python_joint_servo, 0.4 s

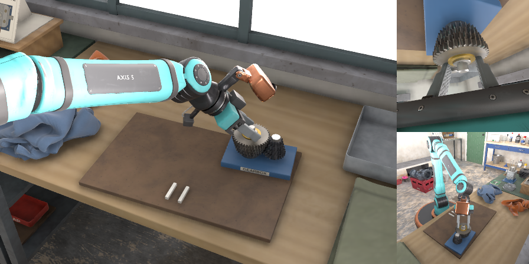R joints 26 -4 117 -39 34 57, 615 -361 901, 38 -58 -72, 84 54 0, 44. Camera -295 -567 1642, 73 27 -63, 35 -94 -1
arm.servo_j([0.458, -0.073, 2.044, -0.680, 0.594, 0.997])
arm.gripper.move(0.044)

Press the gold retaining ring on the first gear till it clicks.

arm.servo_j([0.462, -0.074, 2.031, -0.626, 0.616, 0.947])
arm.gripper.move(0.034)
